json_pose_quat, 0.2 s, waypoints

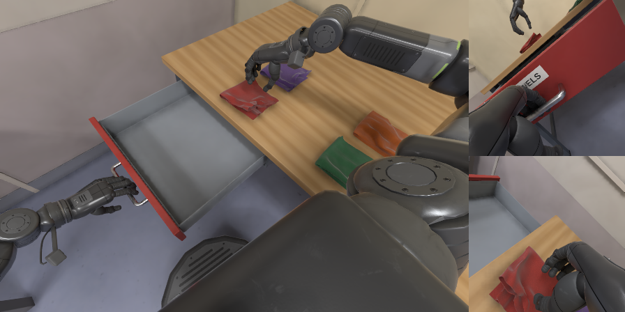R 446 -391 886, 7 4 -100, 92 38 8, 35, tips 15 22 124, 21 72 125, 4 72 126, -13 73 122, -28 75 109. L 424 92 673, 6 -42 -91, -13 90 -42, 56, tips 15 -11 124, 21 -82 126, 4 -82 125, -13 -83 122, -27 -84 109. Base. Head -34 54. Camera 109 -43 1282, 38 -33 -87, -56 -83 7
{"right": {"position": [0.446, -0.391, 0.886], "rotation": [0.017, 0.555, 0.831, 0.036], "gripper": 0.035, "thumb": [0.015, 0.022, 0.124], "index": [0.021, 0.072, 0.125], "middle": [0.004, 0.072, 0.126], "ring": [-0.013, 0.073, 0.122], "little": [-0.028, 0.075, 0.109]}, "left": {"position": [0.424, 0.092, 0.673], "rotation": [0.016, -0.068, 0.974, -0.214], "gripper": 0.056, "thumb": [0.015, -0.011, 0.124], "index": [0.021, -0.082, 0.126], "middle": [0.004, -0.082, 0.125], "ring": [-0.013, -0.083, 0.122], "little": [-0.027, -0.084, 0.109]}, "base": [0.000, 0.000, 0.000], "head": [-0.600, 0.950]}

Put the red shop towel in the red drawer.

{"right": {"position": [0.474, -0.385, 0.886], "rotation": [0.014, 0.601, 0.799, 0.018], "gripper": 0.030, "thumb": [0.016, 0.027, 0.123], "index": [0.021, 0.069, 0.124], "middle": [0.004, 0.070, 0.124], "ring": [-0.013, 0.071, 0.122], "little": [-0.028, 0.074, 0.109]}, "left": {"position": [0.425, 0.092, 0.673], "rotation": [0.017, -0.070, 0.975, -0.212], "index": [0.022, -0.082, 0.126], "ring": [-0.013, -0.082, 0.122], "little": [-0.028, -0.082, 0.109]}, "base": [0.000, 0.000, 0.001]}
